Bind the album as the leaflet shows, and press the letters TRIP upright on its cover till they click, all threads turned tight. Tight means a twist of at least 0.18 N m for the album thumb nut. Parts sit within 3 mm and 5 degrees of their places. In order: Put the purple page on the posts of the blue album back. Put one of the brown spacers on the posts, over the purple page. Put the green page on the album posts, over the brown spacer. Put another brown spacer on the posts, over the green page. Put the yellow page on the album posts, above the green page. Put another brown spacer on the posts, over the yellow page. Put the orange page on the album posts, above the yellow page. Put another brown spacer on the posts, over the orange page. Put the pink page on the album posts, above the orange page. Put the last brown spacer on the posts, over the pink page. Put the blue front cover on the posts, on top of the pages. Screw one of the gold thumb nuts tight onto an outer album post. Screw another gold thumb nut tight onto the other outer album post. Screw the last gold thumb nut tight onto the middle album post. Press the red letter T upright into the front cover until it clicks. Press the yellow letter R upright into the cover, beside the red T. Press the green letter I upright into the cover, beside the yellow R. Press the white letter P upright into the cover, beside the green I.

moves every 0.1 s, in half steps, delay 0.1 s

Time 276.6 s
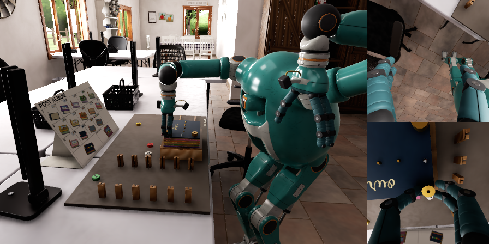C521 R485601489500600501487501401021t500480645i512520647m488518646e487549563 L570555388500600500466500594126t500575645i512426647m488426647e644509389

Rt500499500i500495500
Rt500499500i500495500
Rt500503499i500499499m500498499
Rt500508497i500497498m500495498
Rt500510497i500496498m500494498
R500500500500504500500t500507498i500497499m500497499
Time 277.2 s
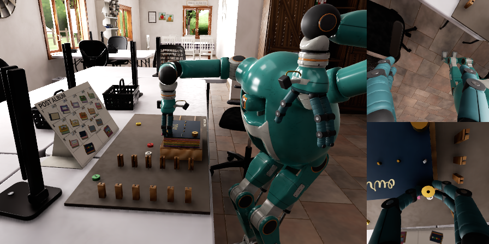C521 R485601489500600501487501401018t500482645i512516646m488517646e487549563 L570555388500600500466500594126t500575645i512426647m488426647e644509389

R500500500500528500500t500507498i500496499m500496499
R500500500500556500500i500495499
R500500498500584500500
R500500498500604500500m500496499
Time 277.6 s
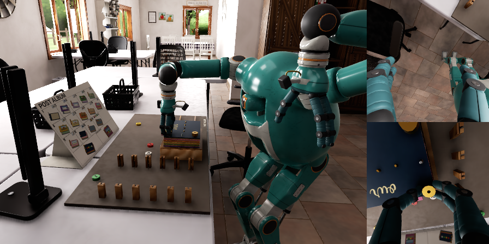C521 R485601489500600501459501409017t500483645i512516646m488517646e487549563 L570555388500600500466500594126t500575645i512426647m488426647e644509389

R500500498500614500500e500496500
R500500498500616500500t500508497i500495498m500496499
R500500498502616500500t500509497i500494498m500495499
R500502498502618500500t500510496i500493497m500494498
